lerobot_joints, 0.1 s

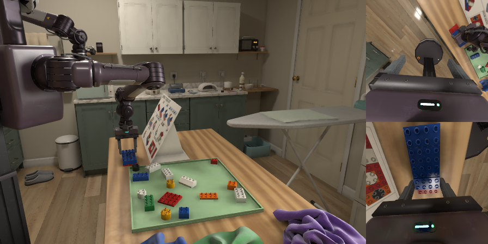R joints 87 35 -111 104 -69 -8 112, 427 -139 31, 0 -1 -100, -71 70 0, 63. L joints 163 19 -128 119 -48 56 -172, 370 66 370, 0 0 -100, 0 -100 0, 110. Torso joints 740. Base. Camera -440 -956 497, 84 48 -27, 49 -87 -1
{"right_j1.pos": 87.0, "right_j2.pos": 35.5, "right_j3.pos": -110.5, "right_j4.pos": 103.6, "right_j5.pos": -69.1, "right_j6.pos": -7.7, "right_j7.pos": 111.6, "right_grip.pos": 57, "left_j1.pos": 163.1, "left_j2.pos": 19.0, "left_j3.pos": -127.7, "left_j4.pos": 118.9, "left_j5.pos": -48.4, "left_j6.pos": 55.5, "left_j7.pos": -172.4, "left_grip.pos": 100, "t1.pos": 739.5, "forward.pos": 0.0, "left.pos": 0.0, "turn_left.pos": 0.0}

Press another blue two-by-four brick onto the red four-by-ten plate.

{"right_j1.pos": 85.9, "right_j2.pos": 35.1, "right_j3.pos": -111.0, "right_j4.pos": 102.3, "right_j5.pos": -68.0, "right_j6.pos": -8.2, "right_j7.pos": 110.6, "right_grip.pos": 50, "left_j1.pos": 162.9, "left_j2.pos": 18.8, "left_j3.pos": -127.9, "left_j4.pos": 118.5, "left_j5.pos": -48.3, "left_j6.pos": 55.6, "left_j7.pos": -172.7, "left_grip.pos": 100, "t1.pos": 739.2, "forward.pos": -0.1, "left.pos": 0.0, "turn_left.pos": 0.0}
